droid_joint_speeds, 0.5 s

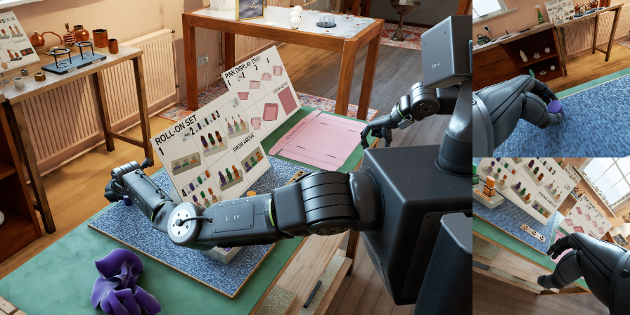R joints 103 47 -100 118 76 -55 39, 491 -77 1071, 0 0 -100, 77 64 0, 41, tips 12 12 105, 20 66 106, 6 67 106, -8 34 55, -18 33 50. L joints 35 50 -2 46 43 -48 33, 574 647 901, 35 -23 -91, -54 -84 0, 21, tips 13 -21 105, 20 -55 105, 5 -55 105, -8 -34 55, -18 -33 50. Torso joints 760. Base. Camera -500 443 1678, 85 -10 -52, -12 -99 0

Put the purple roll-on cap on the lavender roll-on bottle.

[0.00, 0.00, 0.00, 0.00, 0.00, 0.00, 0.00, 0.48, 0.000, 0.000, 0.000, 0.000, 0.000, 0.000, 0.000, 0.000, 0.000, 0.000, 0.000, 0.000, 0.000, 0.000, 0.000, -0.07, 0.11, 0.06, 0.14, 0.09, -0.13, -0.03, 0.95, 0.000, -0.012, -0.004, -0.001, 0.011, -0.004, 0.000, 0.008, -0.002, 0.000, 0.000, -0.005, 0.001, 0.000, -0.006, 0.000, 0.000, 0.000, 0.000]
